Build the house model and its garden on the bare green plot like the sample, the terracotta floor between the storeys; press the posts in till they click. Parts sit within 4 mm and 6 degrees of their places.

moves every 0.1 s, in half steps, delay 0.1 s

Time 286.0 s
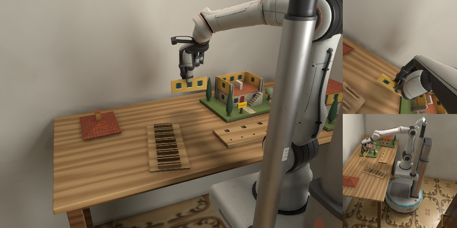C526 R513604539499600506475494597000t521555676i534576678m509577677r486560579l469560572e579525416

R587476558501494498500
R591476553501494498500
R595476546501494498500
R599476542501494498500
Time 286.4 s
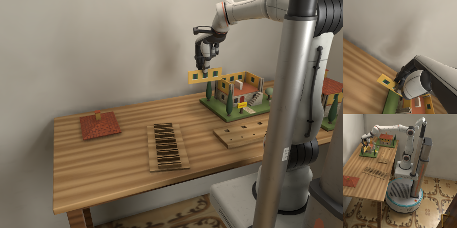C526 R531599552499600505470495595000t521555676i534576678m509577677r486560579l469560572e577525420

R599476536501494498500
R600480529501494498500
R601478522500494497500
R602482517500494497500
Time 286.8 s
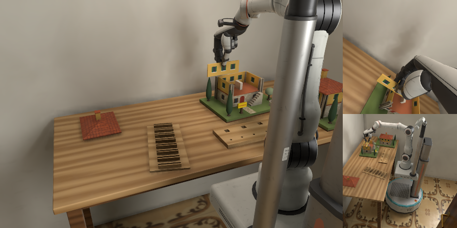C526 R553594560499600506465494594000t521555676i534576678m509577677r486560579l469560572e577526424

R600496513500494497500
R594512508500496497500
R568534501
R535546499501498498500
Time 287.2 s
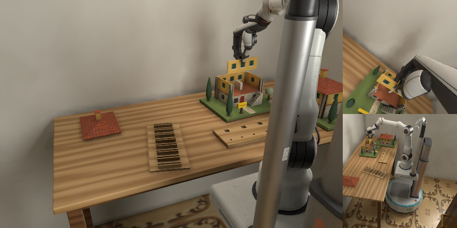C526 R575593563500600505461495592000t521555676i534576678m509577677r486560579l469560572e579526429

R513542498
R504528498
R498512499
hold
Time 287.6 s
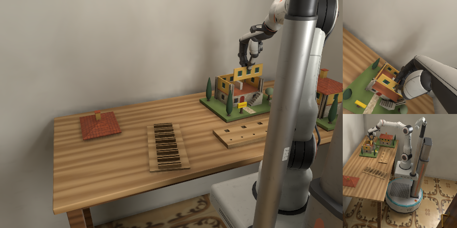C526 R580602563500600506460495591000t521555676i534576678m509577677r486560579l469560572e579526430

hold
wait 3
R500498497
hold
Rt501514496i499493498r500501500
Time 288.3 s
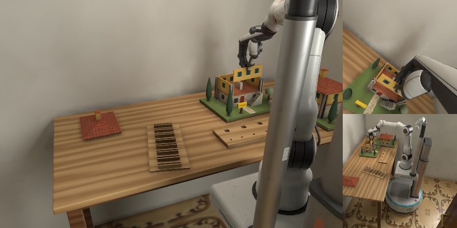C526 R580602563500600506460495592000t521555676i534576678m509577677r486560579l469560572e579526430

hold
hold
Rt501514495l501499501
hold
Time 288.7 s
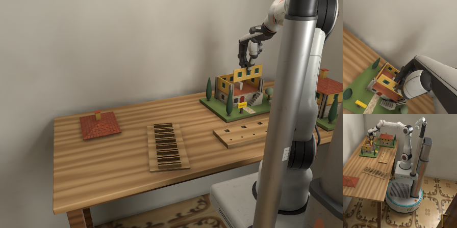C526 R580602563500600506460495592000t521555676i534576678m509577677r486561580l469560573e579526430

hold
Rl501499501
hold
Rl501499501
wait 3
R500500497502502501500
R500502497503502503500
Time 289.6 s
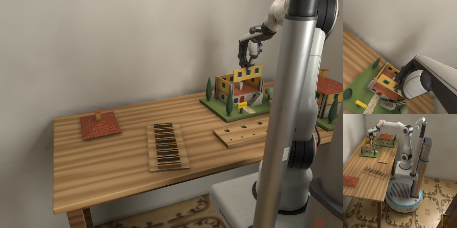C526 R580602563500600506460495592000t521555676i534576678m509577677r486561580l469558574e579526430

R501506496504502501500
R501510496504502501500
R500510497
R498506499
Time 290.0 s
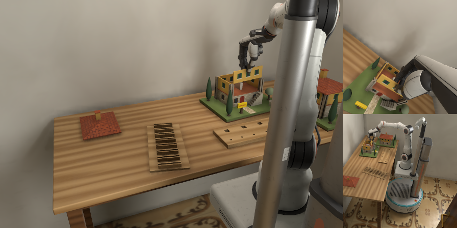C526 R580604563499600509462492592000t521555676i534576678m509577677r486561580l469558574e579526429

R498506499
R498506499
R500506497
R500504497500500503500
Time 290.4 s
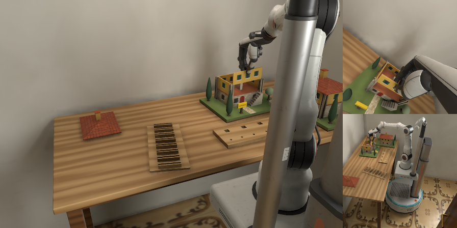C526 R579606563499600509462492592000t521555676i534576678m509577677r486561580l469558574e579526429

R501504498
R501504498
R501502498499500502500
hold
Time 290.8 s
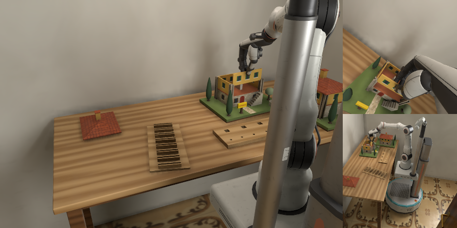C526 R579607563498600509462491592000t521555676i534576678m509577677r486561580l469558574e579526429

hold
hold
R500508500499500502500
R502518501497500503500
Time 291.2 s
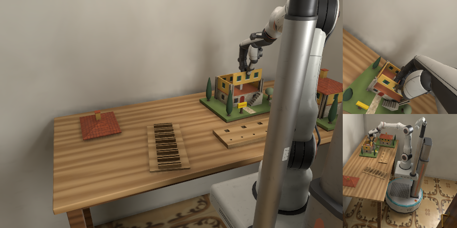C526 R579607563497600508462491592000t521555676i534576678m509577677r486561580l469558574e579526429

R503528500497500503500
R501534498
R501536498
R501534498
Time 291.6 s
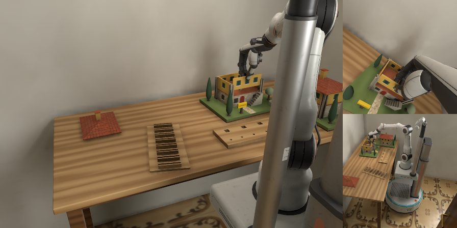C526 R580614563495600506462492592000t521555676i534576678m509577677r486561580l469558574e580526432

R501526498
R500516497
R498508499
R500504500
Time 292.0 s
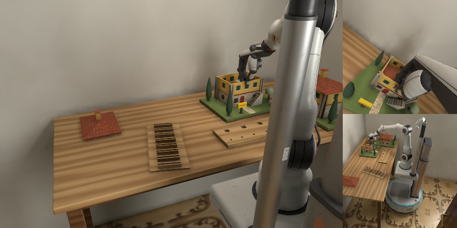C526 R580619563495600506462492592000t521555676i534576678m509577677r486561580l469558574e580527433

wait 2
Rt500507498i499497499m500497499l500499501
Rt500499500i500499500m500499500l500500501
Ri500501500m500501500l500501500
Rt500499500i500502500m500502500l501501500
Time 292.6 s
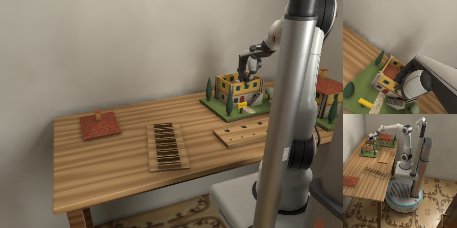C526 R580620563495600507462492592002t521554676i534577679m509577678r486561580l469558574e580527434

Rt500499500i500503500m500503500l501500500
Rt500498500i500503500m500503500
Rt500498500
Ri500504500r500498503l500499502
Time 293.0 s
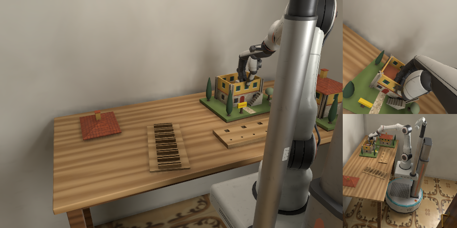C526 R580620563495600506462492592007t521552677i534580679m509580678r486561580l469558574e580527434

Ri499502500m500501500r500496505
Rr500497509l501498508
hold
Rr500499505l501500504
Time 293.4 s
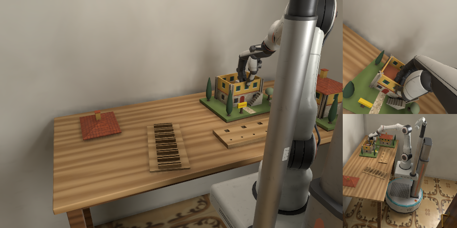C526 R580620563495600507462492592009t521551676i534582679m509582678r486557587l469556579e580527434

Rr500500503l501500503
Rr500500503
R500492497r500500503
R500482497r500500502l500500501
R500476500
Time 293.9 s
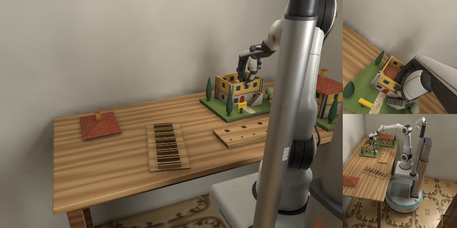C526 R580619563495600506462492592009t521551676i533582679m509582678r486557593l470556584e580527434

R500476500
R500484497
R500492497
hold
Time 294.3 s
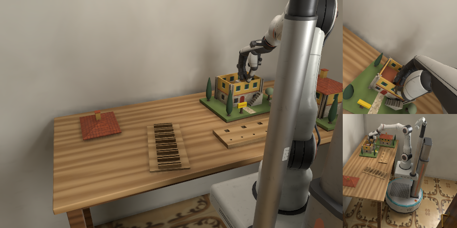C526 R580615563495600507462492592009t521551676i533582679m509582678r486557593l470556584e580527432

hold
Rt500498501i500503501m499500500
Rt500484503i500520504m498491492
Rt500461504i497542504m498477465
Rt501449500i494554498m500479443
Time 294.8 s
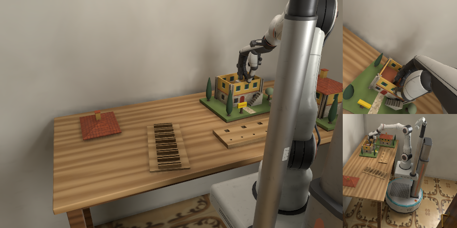C526 R580615563495600507462492592022t521542679i534595682m508576672r486557593l470556584e580527432

Rt501452496i489545493m501493444
Rt501469495m501501467
Ri494510497m501501488
Rm500501495
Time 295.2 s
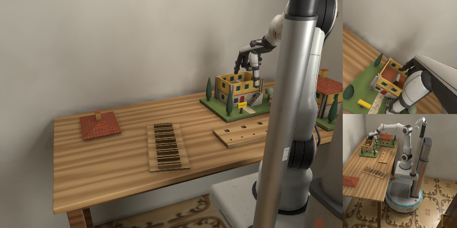C526 R580615563495600507462492592096t522487676i523648676m508561609r486557593l470556584e580527432

hold
R490496496t500509501i500495501
R470492492t499515501i500491501
R442484487t499515501i500488501
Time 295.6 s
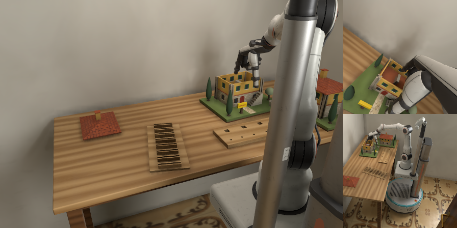C526 R578615563495600506462492592090t522490676i522642678m508562606r486557593l470556584e580526432

R416478480498500499500t500512500i500490499
R403476477t500512500i500491499
R399476476t500512500i500489500
R398476477t500512500i500487500
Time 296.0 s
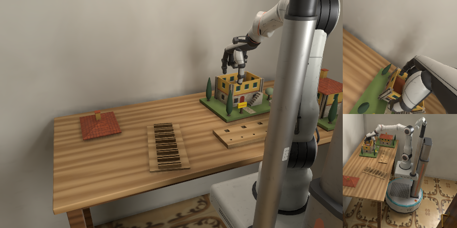C526 R559610559496600506462493592066t521507677i522629678m508562606r486557593l470556584e578526426

R399476478497500500500t500511500i500487500
R398478477t500510500i500488500
R399478476t500509500i500488500
R396478476500502500500t500509500i500488500
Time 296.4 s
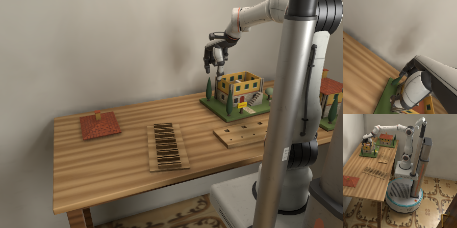C526 R537606554497600505462495593045t521521677i522612678m508562606r486557593l470556584e577525422

R398480477t500509500i500488500
R398482477499500502500t500509500i500495500
R399482476t500503500i500495500
R396484476499500502500t500504500i499496500
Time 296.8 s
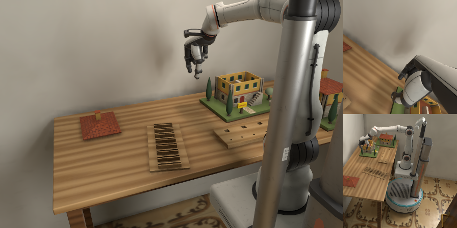C526 R514601549498600504463495593028t521532677i522601678m508562606r486557593l470556584e575526423

R398486477499500502500t500501500i500498500
R396486476t500507499i500494499m500500498r500500499l501500499
R399488476499500502500t500501500i500499500m501500500r500500501l501500500
R398490477t500505499i500494499m500500499r500500499l500500499
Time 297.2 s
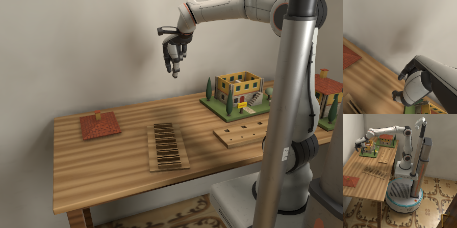C526 R491598544498600504464496593022t521536676i522597678m508562604r486557593l470556584e571526428

R398492477499500502500t500499500i499501500m500500501r500500501l500500501
R398494477499500502500
R398496477499500502500
R396500476499500502500
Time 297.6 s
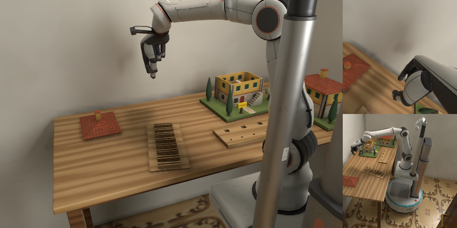C526 R468597539499600503464497593022t521536676i522597678m509562605r486557594l470556585e562528435

R399504476499500502500
R398508474499500502500
R398512477
R401520477499500502500
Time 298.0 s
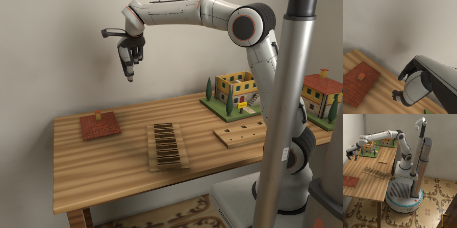C526 R445599533500600501465498594022t521536676i521597678m509562605r486557594l470556585e548534441

R405528478
R409538479
R414550480499500502500
R427564484
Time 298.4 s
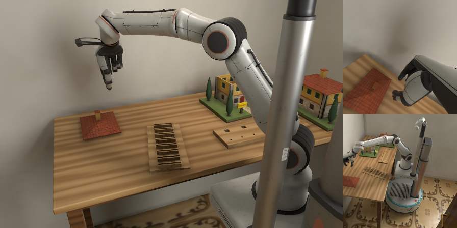C526 R423606529500600500465500594022t521536676i521597678m509562605r486557594l470556585e532543446

R444574488
R464570490
R481558494
R496542499
